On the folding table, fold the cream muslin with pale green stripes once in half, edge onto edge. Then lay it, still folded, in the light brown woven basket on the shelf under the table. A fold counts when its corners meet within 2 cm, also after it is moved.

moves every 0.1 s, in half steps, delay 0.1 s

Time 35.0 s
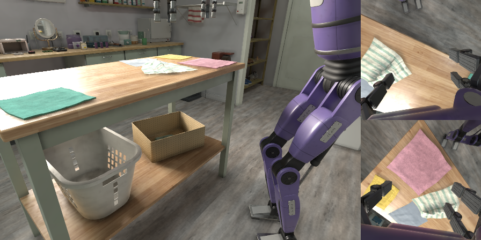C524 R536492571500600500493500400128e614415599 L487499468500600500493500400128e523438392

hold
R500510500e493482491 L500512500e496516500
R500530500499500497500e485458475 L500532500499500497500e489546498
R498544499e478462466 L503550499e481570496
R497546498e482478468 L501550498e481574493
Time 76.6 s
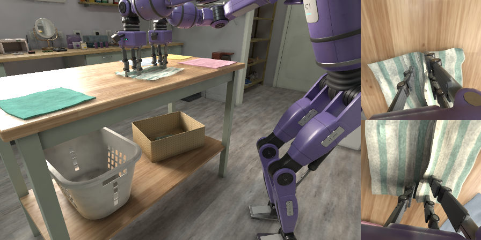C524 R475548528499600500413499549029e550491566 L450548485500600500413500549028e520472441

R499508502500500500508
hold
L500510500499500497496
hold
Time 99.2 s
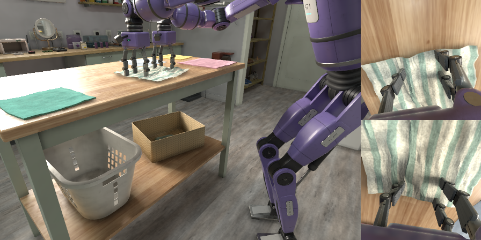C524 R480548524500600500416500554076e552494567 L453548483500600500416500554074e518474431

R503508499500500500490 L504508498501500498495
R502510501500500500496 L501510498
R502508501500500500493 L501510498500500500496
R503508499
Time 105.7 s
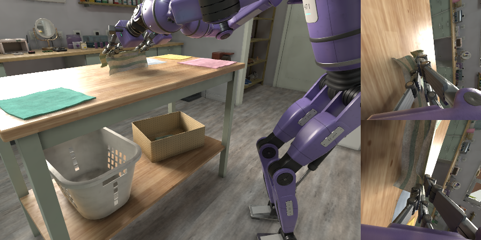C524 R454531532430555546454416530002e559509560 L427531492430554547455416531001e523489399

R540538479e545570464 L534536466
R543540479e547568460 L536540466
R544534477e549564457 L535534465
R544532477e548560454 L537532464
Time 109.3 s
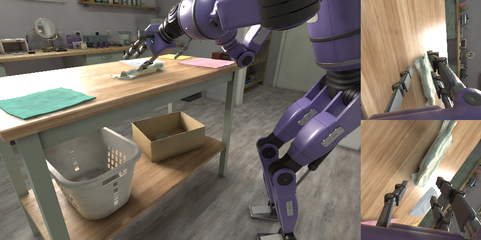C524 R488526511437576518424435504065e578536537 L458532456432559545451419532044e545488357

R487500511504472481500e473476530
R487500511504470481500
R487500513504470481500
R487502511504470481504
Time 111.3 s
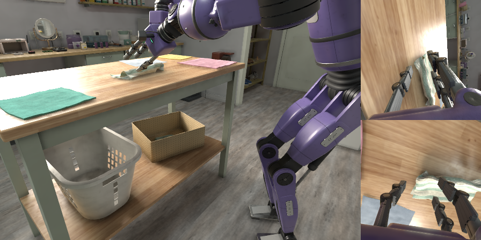C524 R475527523495600493442492419075e549492564 L458532456432559545451419532044e545488357

hold
hold
R494502499500502500500 L497500505496500495503
R487506499501506498500e489486498 L494502510491500488507
R474510496504512498500e479472492 L489502519486500480500
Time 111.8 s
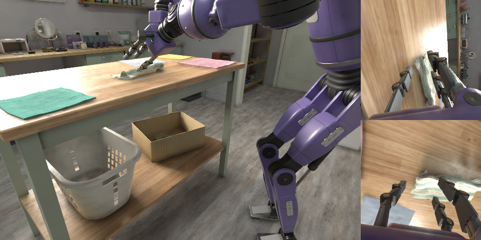C524 R474528523495600493441492419075e548491564 L458532457434561543449421534044e542486359

R464512495505516496500e471470483 L486504527481500473511
R453514493505520496500e465478468 L485500529481500470500e441456560
R450518494505522496500 L485504529479500469510
R454522491504520498500 L484500528479500469500
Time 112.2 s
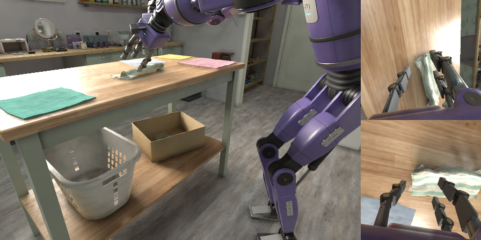C524 R466531522498600497431497428075e541486557 L455533463448579534435438544057e529478372

R463530492504518498500 L487502530479500469504
R477534496503512499500 L487500530481500470500
R488534497502506501500 L485498529481500470505
R498536499 L485500529481500470500
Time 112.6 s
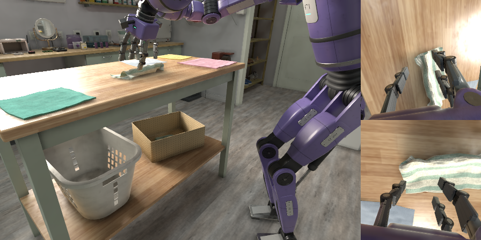C524 R458537520500600500423500436075e537487549 L452533469469593521423463552067e520473392

R503534499 L487502530480500472504
R506528497 L486508527480500472500
R510520494 L487512525480500474500
R511512493 L493526517485500482500
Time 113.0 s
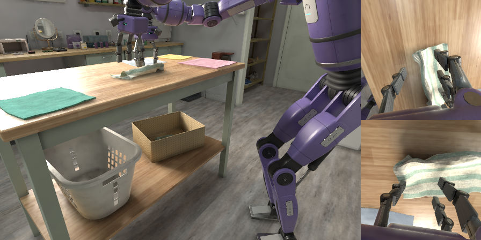C524 R459544520500600500423500437075e538490549 L449534475492600506418490556075e516468419

R514506492 L497542510490498489500
R515500490 L501550498
R514500492 L506544494
R514500492 L512528488500500500500
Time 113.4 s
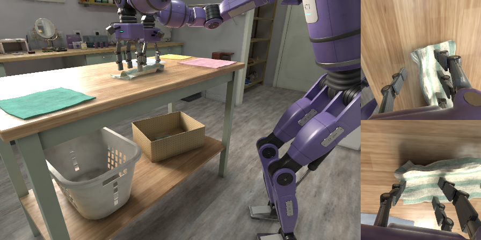C524 R462545518500600500423500437075e540492551 L449543477500600500417500556075e517472428

R514500492 L517510487
R514498492 L519500488
R513500494 L522502487
R510500494 L522502487
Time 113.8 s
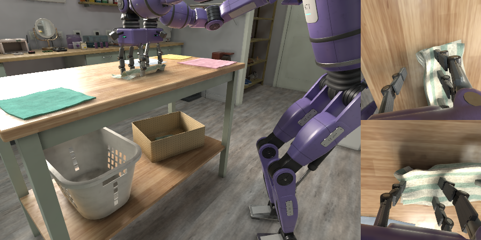C524 R465545516500600500423500437075e542493552 L453545475500600500417500556075e517473420

R508500495 L518500490
R508500495 L514500492
L510500494
hold
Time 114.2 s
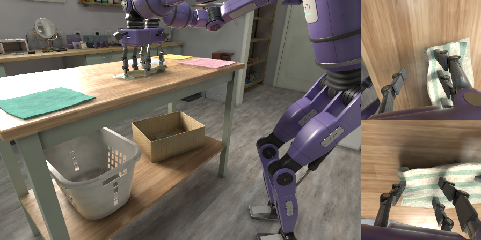C524 R467545515500600500423500437075e542494553 L456546472500600500417500556075e517474414

hold
hold
hold
R498502499 L499502502
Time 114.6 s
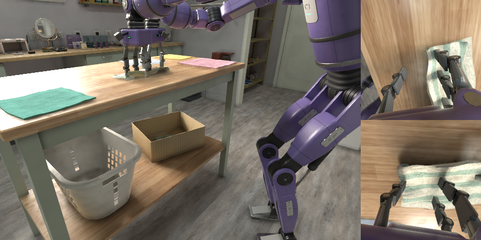C524 R467545515500600500423500437075e542494553 L457546472500600500417500556075e517474414

R496504502 L496504502
R494504506 L494504503
R491504507 L491502507
R491502504 L491502507
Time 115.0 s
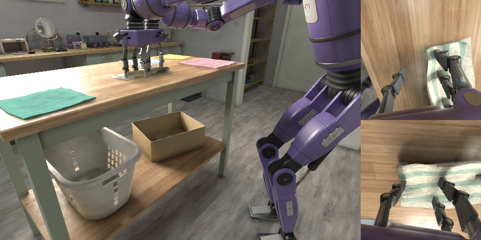C524 R466546516500600500423500437075e542494552 L455546473500600500417500556075e517474417

R492500505 L492502505
R495500504 L494500503
R496500502
L499500502
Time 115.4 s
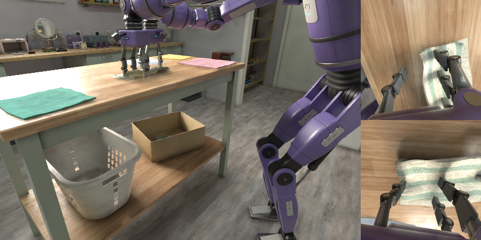C524 R465546517500600500423500437075e541493552 L454546474500600500417500556075e517474419

hold
hold
R500490500 L500490500
R503478499 L501478498
R509462493 L508462495
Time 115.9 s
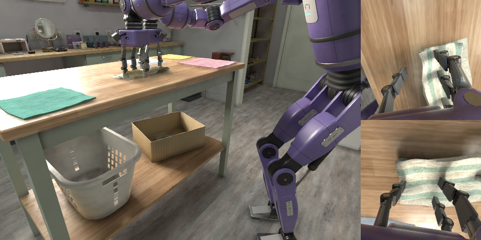C524 R465545517500600500423500437075e541493552 L454545474500600500417500556075e517473418

R518454485499502502500 L516456489
R530466473496506502500e510498518 L528468477503500499500
R541490466495510501500 L540488468504500498500
R545500464495510501500 L544498465505500496500
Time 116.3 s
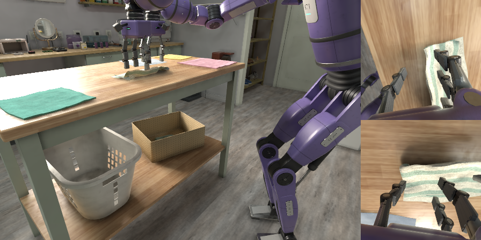C524 R470537513498600498421497439075e543493555 L459537471500600501417499556075e517471406

R544500465495510501500e519514518 L542502469505500496500
R535508472495508501500e516502521 L532512477505500496500
R524518479495506501500e513506513 L519524488
R512526491e510510503 L504528498
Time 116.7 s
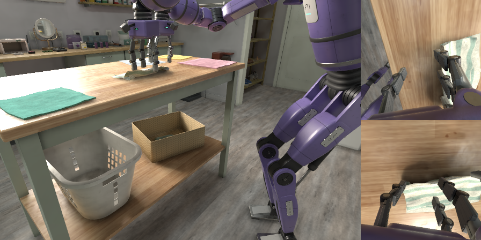C524 R479538505496600495417493445075e547495559 L467539465502600504417499556075e519473396

R500528500 L494526503
R489518507 L489514507
R485508510 L488506509
R484502511 L485500510
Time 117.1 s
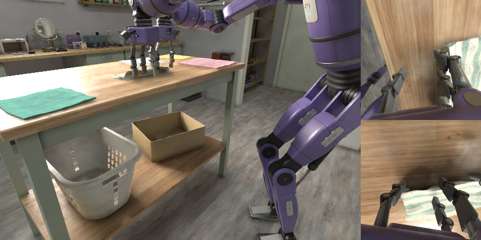C524 R478543506496600494416493446075e547496559 L466543465503600504417500556075e519475400

R485502510 L485500510
R485502510 L487502511
R488500509 L488502509
R491500507 L491500504
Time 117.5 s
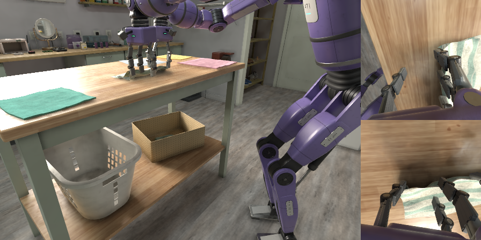C524 R475543508496600494416493446075e546495558 L462544468503600504417500556075e518474404

L496500502
R497502501 L497500501
hold
R500500500 L500500500
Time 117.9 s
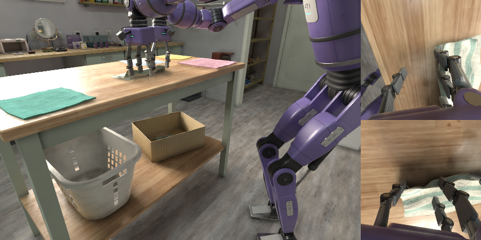C524 R474544509496600494416493446075e546495558 L461544468503600504417500556075e518474405

hold
hold
hold
R501486498500500500503
R503470499500502500500
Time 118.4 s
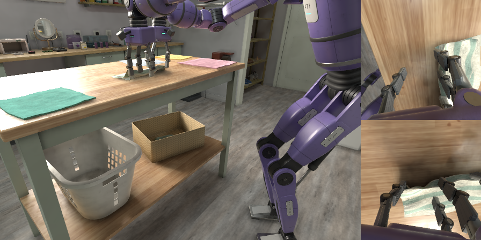C524 R474542508496600494416493446075e546495558 L461544468503600504417500556075e518474405

R503458499501510498500
R503458502501520498504
R501470503501530498500
R499488506501536498500
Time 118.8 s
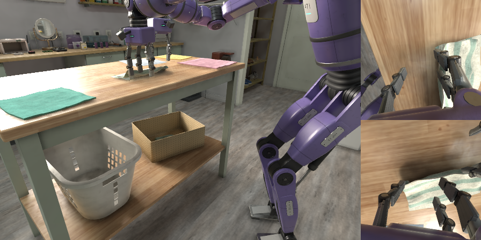C524 R474534509496600495409494458079e545493558 L462544468502600504417500556075e518474405

R497496505502536497500e496494500
R499496506502536497500e493480508
R499496506501536498500
R499498506501534498503
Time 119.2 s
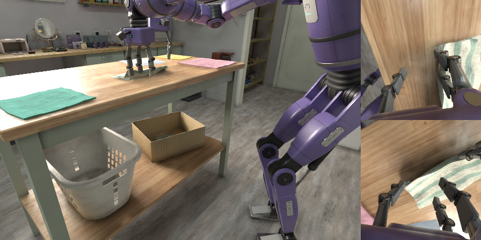C524 R474533510496600497401496486079e544491559 L461544468503600504417500556075e518474405

R499502506501534498500
R497502505501536498504
R499502506501536498500e498500496
R498502508501536498500
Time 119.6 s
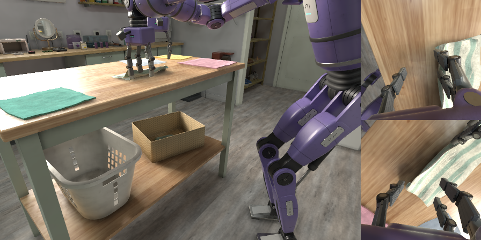C524 R474534512497600499401498513083e544492557 L461544468503600504417500556075e518474405

R498502508501536498500
R499506506501536498500
R496508507501536498500
R499512506502534497490
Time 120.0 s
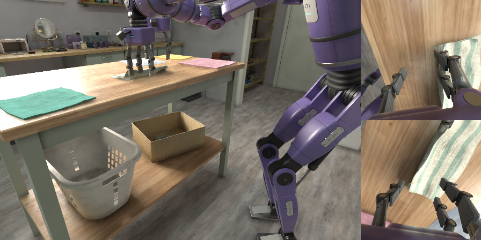C524 R473535513498600500409499541083e544493556 L461544468503600504417500556075e518474405

R500522504501528498500
R497532505501522498480
R493536508500512500500
R491530507500504500483
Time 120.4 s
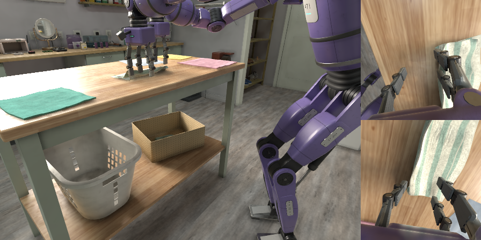C524 R472541515500600500417500555063e545496554 L462544468503600504417500556075e518474405

R489518507
R489506507500500500491
R489500507
R490502506
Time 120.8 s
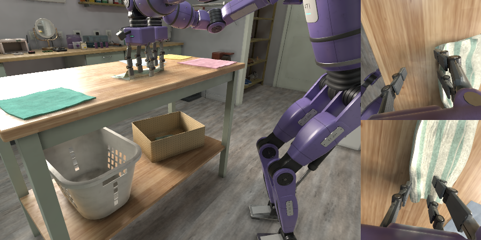C524 R470543516501600500417500556046e544496553 L461544468502600504417500556075e518474405

R491506507
R492510505
R496514502
R499514502
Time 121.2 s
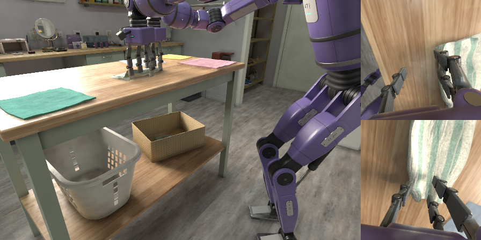C524 R468545517500600500417500556046e544496553 L461544468502600504417500556075e518474405

R500510500
R500506500
R500504500500500500497
hold
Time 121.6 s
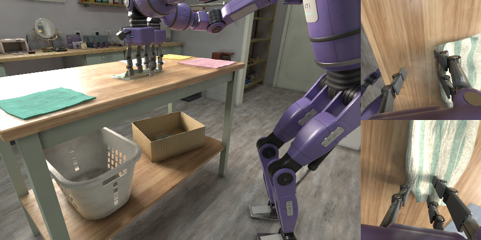C524 R468547517500600500417500556046e544497552 L462544468503600504417500556075e518474405

hold
R500500500499500502509
hold
R500500500
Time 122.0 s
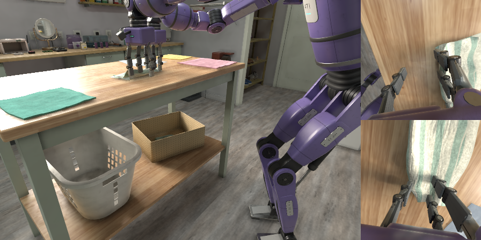C524 R468547517500600500417500556043e544497553 L461544468503600504417500556075e518474405

hold
hold
L502486489
R500500500500500500505 L504472477
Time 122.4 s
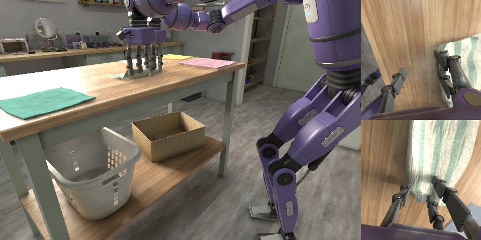C524 R468547517500600500417500556045e544497553 L462543467503600504417500556075e518474403

L509454457502500501500
R501500498500500500518 L516444437501500503500
R502496497 L523448421502500504500
R505492496502500501520 L530462413504500505500
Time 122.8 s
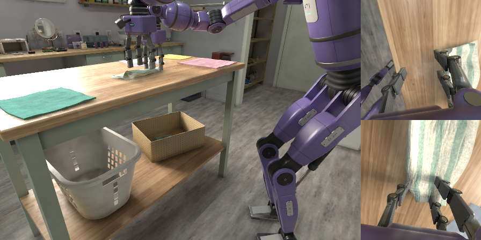C524 R468547517500600500417500556069e544497553 L465532455500600505417497556075e521469388

R511486493e499492509 L532472410505500508500
R512482488501500498504e498492508 L533476408507500509500
R503482479e491494492 L534478406505500508500
R492488470 L534478406505500508500
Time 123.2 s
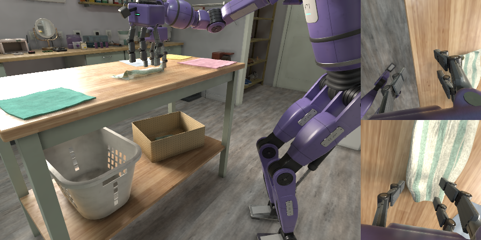C524 R470543514500600501417500556081e543496553 L472526434493599509418489556075e532465364

R482492464 L533476408507500509500
R479500460500500500491 L533478408505500508500
R476500458 L533476408504498509500
R476500462500498500475 L533476408504500509500
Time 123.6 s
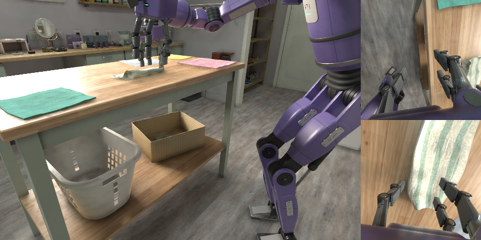C524 R466542505500600501417500556081e538494545 L480520414485598513419480554075e548458345

R477498472 L533478408505500508500
R480498483499500502476 L532476410507500509500
R483500497 L532476410507500509500
R485500505 L535476409505500508500
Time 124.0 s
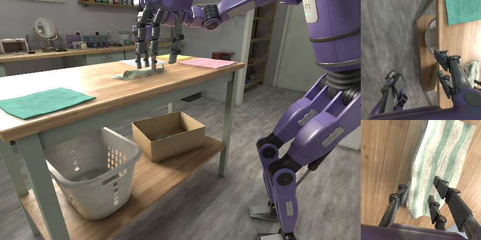C524 R461542501501600500417500555053e536493540 L486516396478596517420472554075e563449335

R490508506 L535476409504500509500
R496516502 L532476410504500509500
R501520503 L531476409507498509500
R500520500 L533476408507498509500
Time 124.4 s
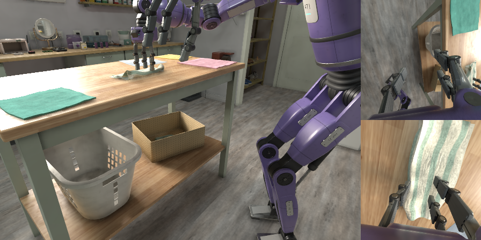C524 R460545502500600500417500555053e535493539 L495510373470593522423463552075e588427331

R500514500 L533476408504500509500e566436514
R500508500 L532476410504500509500
L531478416505500508500
L528482426503500506500
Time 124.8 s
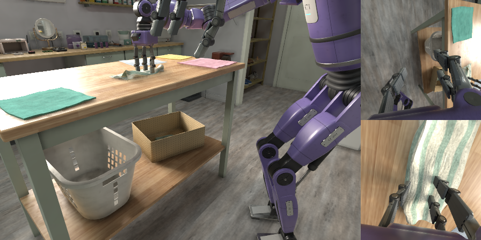C524 R460547502500600500417500555053e535494539 L502504353464590525425456550075e601415334

L519488448501500505500
L511492469501500503500
L505496487
L500500496500500500500
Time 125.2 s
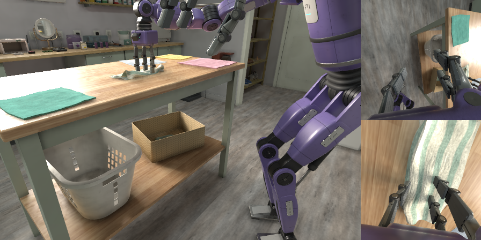C524 R460547502500600500417500555053e535494539 L505502345461588526427453549075e606413334

hold
hold
hold
R500502500
R500506500
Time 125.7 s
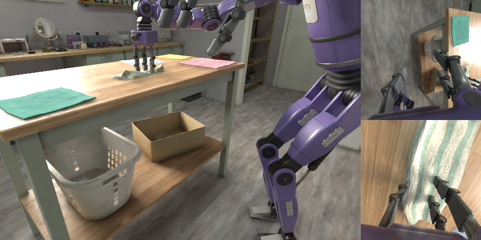C524 R460547502500600500417500555053e536494539 L505502345461588526427453549075e605413334

R500508500
R500508500500500500505
L500500500
hold
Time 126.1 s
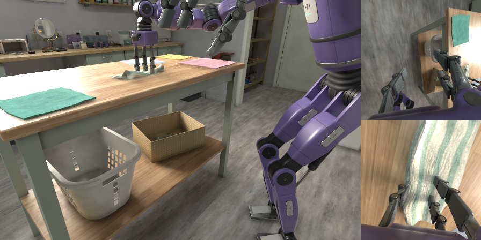C524 R460548502499600500417499555053e536494539 L505502345461588526427453549075e605413334

hold
hold
hold
R500506500501500498505
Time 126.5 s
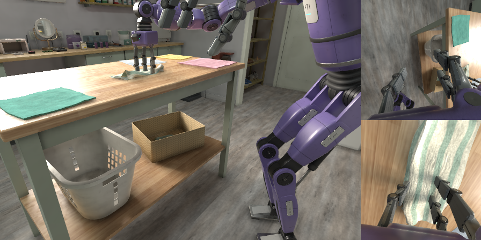C524 R460548502500600500417499555058e536494539 L505502345461588526427453549075e606413334

R499506502
R496506502
R495506504
R495506504
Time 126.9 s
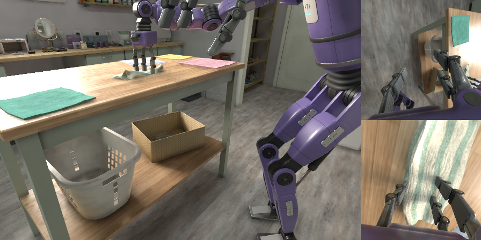C524 R459548503500600501417500555063e535493538 L505502345461588526427453549075e606413334

hold
hold
hold
R499494502500500500497
R498478503500498500500
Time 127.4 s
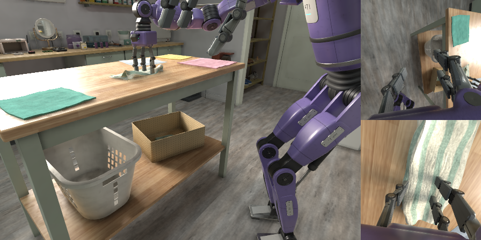C524 R459548503500600501417500555063e535493538 L505502345461588526427453549075e606413334

R498458511499492502500
R499450518500482504500
R501466526501474505500
R501486531501468505500
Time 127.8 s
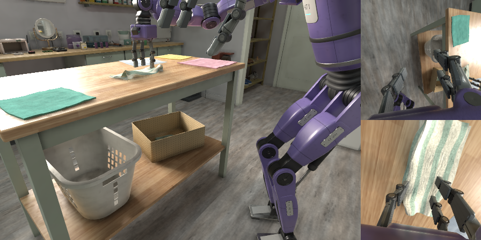C524 R458540505498600501413498549060e535491541 L505502345461588526427453549075e606413334

R499498534501466505500
R497498533500466507500
R498498531500466507500
R500498532500466507500
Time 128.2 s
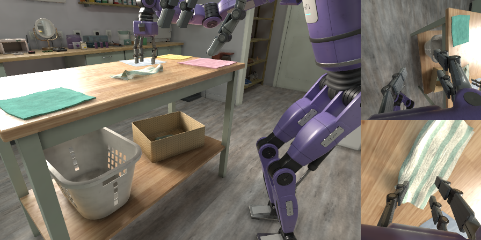C524 R458538513492600500403492522060e538490550 L505502345461588526427453549075e606413334

R500498532500466507500e515490534
R497498533501466505500
R498498531500466507500
R501502531500466507500
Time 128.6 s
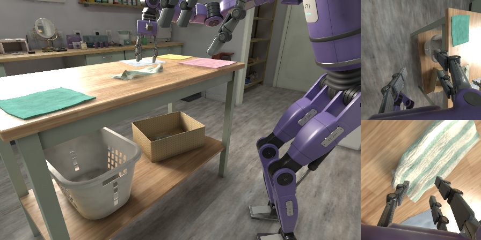C524 R458537520487599498401487496060e542488557 L505502345461588526427453549075e605412334

R501506531500468507500
R500514523500468507500
R505530512499474506500
R506536501499482506500
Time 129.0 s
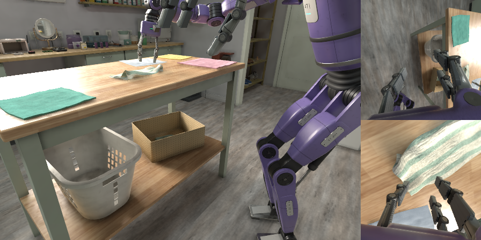C524 R458540526482598495406482471060e546490562 L505502345461588526427453549075e605412334

R511528493500490504500
R516512489499496502500
R515504490
R512500491
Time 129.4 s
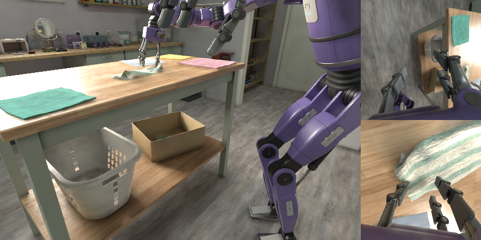C524 R461545524481598492409479465060e549493564 L505502345461588526427453549075e605412334

R510500494
R506500497
hold
R501500498
